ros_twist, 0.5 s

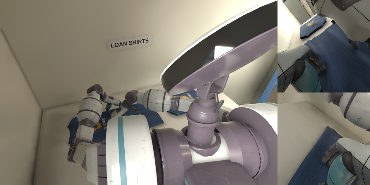R 603 241 35, 0 0 -100, -21 98 0, 66, tips 21 15 153, 30 101 155, 6 101 155. L 744 266 33, -1 0 -100, -20 98 0, 65, tips 21 -15 153, 30 -101 155, 6 -101 154. Base. Camera -206 192 959, 78 -9 -62, -12 -99 -1

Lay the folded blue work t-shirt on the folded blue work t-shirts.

right_twist: {linear: {x: 0.000, y: 0.000, z: -0.017}, angular: {x: 0.00, y: 0.00, z: 0.00}}
right_gripper: {position: 0.066}
right_thumb: {thumb_x: 0.000, thumb_y: 0.000, thumb_z: 0.000}
right_index: {index_x: 0.000, index_y: 0.000, index_z: 0.000}
right_middle: {middle_x: 0.000, middle_y: 0.000, middle_z: 0.000}
left_twist: {linear: {x: 0.000, y: 0.000, z: -0.017}, angular: {x: 0.00, y: 0.00, z: 0.00}}
left_gripper: {position: 0.065}
left_thumb: {thumb_x: 0.000, thumb_y: 0.000, thumb_z: 0.000}
left_index: {index_x: 0.000, index_y: 0.000, index_z: 0.000}
left_middle: {middle_x: 0.000, middle_y: 0.000, middle_z: 0.000}
cmd_vel: {linear: {x: 0.000, y: 0.000}, angular: {z: 0.000}}
